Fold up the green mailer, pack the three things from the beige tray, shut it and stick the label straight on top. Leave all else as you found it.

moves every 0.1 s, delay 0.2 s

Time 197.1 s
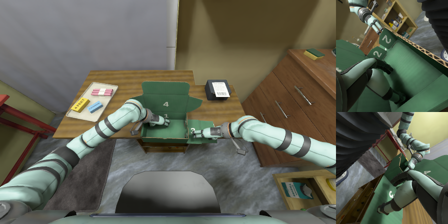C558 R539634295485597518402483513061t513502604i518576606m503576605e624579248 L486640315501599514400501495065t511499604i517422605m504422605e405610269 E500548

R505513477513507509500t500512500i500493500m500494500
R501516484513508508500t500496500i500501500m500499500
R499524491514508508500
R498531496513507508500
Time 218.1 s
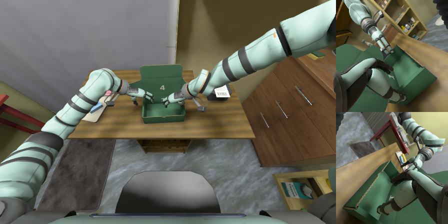C558 R503616330502597523400500505066t513500605i518578606m504579605e571517298 L465617337514598510402515491066t513499605i518421606m504421605e396596277 E500548

R474528518 L453502510496497491500
R477533519 L453499516496496491500
R482532516 L460493522496496491500
R489527510 L476488529496496491500
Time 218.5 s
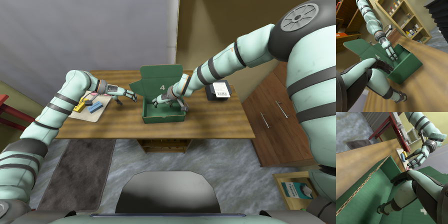C558 R490627337502598522400500505066t513500605i518578606m504579605e557527304 L444618340526596504404527487066t513499605i518421606m504421605e388594270 E500548

R495521505 L493487532497496492500
R499515501 L509490528498497494500
R500511499 L522493519498498496500
R500508499 L534496507
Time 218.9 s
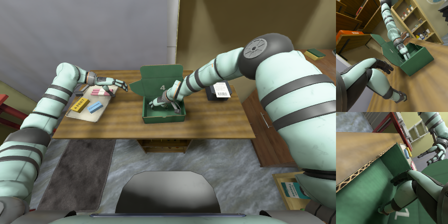C558 R486638342501597522400500505066t513500605i518578606m504579605e550540306 L435614353540592501410539480066t513499605i518421606m504421605e391589277 E500548

R501509499 L535499499
L520500498
hold
Ri502502500
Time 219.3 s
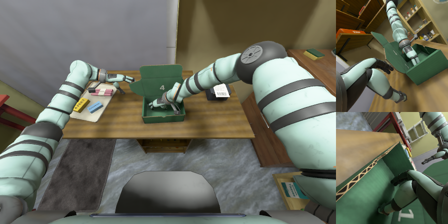C558 R484640343499597523400498505066t512500604i516578606m504579605e550544307 L448613356542591500411541479066t513499605i518421606m504421605e397590283 E500548

hold
L500499496501499500500
Rt501501500i502503499 L498499485503499501500
L498499476504499501500
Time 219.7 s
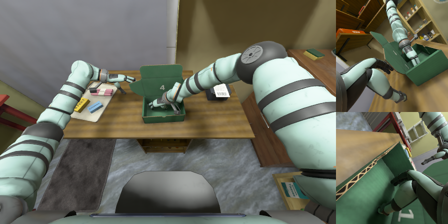C558 R485640343499597523400498505066t512499604i517577606m504579605e550544307 L448613356542591500411541478066t513499605i518421606m504421605e397591283 E500548

L503501474505498501500
Ri502503500 L508502475505498501500
Rt501502500i503504500 L515501478504499501500
L521501483504499501500i502500499
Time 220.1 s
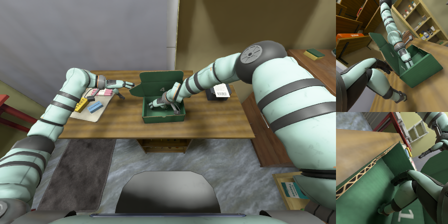C558 R485640342500597523400499505067t513499604i517577605m504579605e550543307 L449614346540591508411541478066t513499605i516421606m504421605e391595274 E500548

Rt501503501i503504501 L525500489505499501500
L521501489504500500500
Ri502505501 L506502479i501498500
L494504469
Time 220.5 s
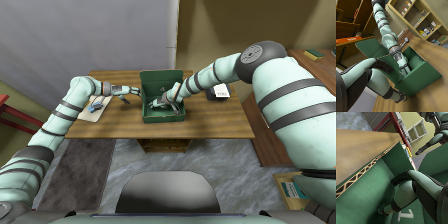C558 R485640343500597523400498505066t513499604i518577605m504579605e550543307 L457614340538591516411541479064t513499605i518422605m503423606e390600267 E500548

Rt500502500i502505499 L494505465500500500500e489507469
R500506499t500502500i501503499m500499500 L494505470499497501500t500496500i500506500m500504500
R501500499t500507501i500499500m500497500 L487502483497491501500t500493501i499506501m500502500
R504489499t500512501i500494501m500496500 L482500493496485501500t500499500i500502500m500501500
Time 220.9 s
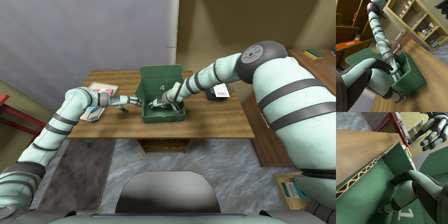C558 R485640343499597523400498505065t513500605i517578606m504579605e550543308 L455616326538591517411541478065t513499605i518421605m504422606e386603256 E500548

R513474498t500508500i500496500 L480499496496482501500t500499500i500502500m500501500
R523464495t500494499i500502499m500502500 L480498496496482501500t500487499i500509499m500505499
R529463494 L481498496496483502500t500499500i500501500m500503500
R532467495 L482500499496483502500e497499487
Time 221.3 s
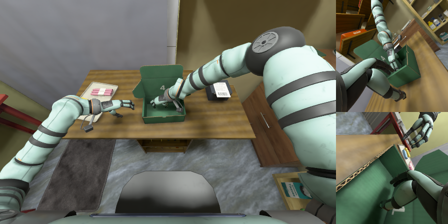C558 R489632341501597523400500505053t513509605i517574606m504575605e553537305 L447617322532593520418538456057t513495605i518427605m503425605e381602243 E500548

R534471495 L482500503496482502500t500505500e499501490
R538476494498500501500t500495500i500504500m500504500 L482501504496482502500e499500492
R545483493497499504500t500490499i500509499m500510500 L481500503496482502500e499500493
R550489491496499507500t500490499i500510499m500511500 L482500503496482502500
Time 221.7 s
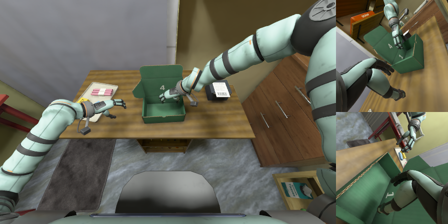C558 R503619339500597523400499505065t513500605i518579605m504578605e564523302 L438617323524595521433532433054t513494605i518427605m503427605e378600238 E500548

R552491491495499509500i500506499m500507500 L483501504496482502500
R552491491495498509500 L482501505496482502500
R550491493495498509500 L481501505496482502500
R549491497495499509500e537509479 L481501505496482502500
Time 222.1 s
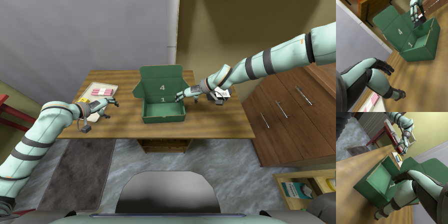C558 R523614336489598517401488504081t513490603i518589604m503589605e585521295 L429618325516597520453526415054t513494605i518427605m503427605e378600235 E500548

R550491504496499508500e534514480 L482502505496482502500
R543492507496499506500e525517486 L482502506496482502500
R524496504497499503500 L482502507496482502500
R506499501499500501500 L481503507496482502500
